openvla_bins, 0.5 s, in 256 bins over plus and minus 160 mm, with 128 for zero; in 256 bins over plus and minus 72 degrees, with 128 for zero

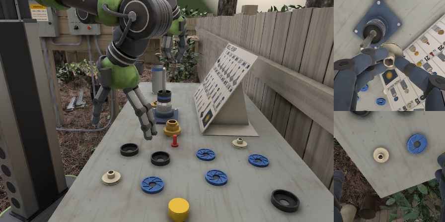R -101 30 516, -1 93 37, 91 16 -39, 126, tips 0 -75 146, 12 74 147, -12 74 147. L 29 -192 859, 0 93 37, 81 -21 54, 7, tips 0 15 145, 12 -10 146, -12 -10 146. Base. Camera 365, 1 -93 -37

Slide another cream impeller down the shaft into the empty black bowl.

128 128 128 128 128 128 255 128 128 128 128 128 128 128 128 128 115 130 104 128 128 128 0 128 128 128 128 128 128 128 128 128 128 128 128
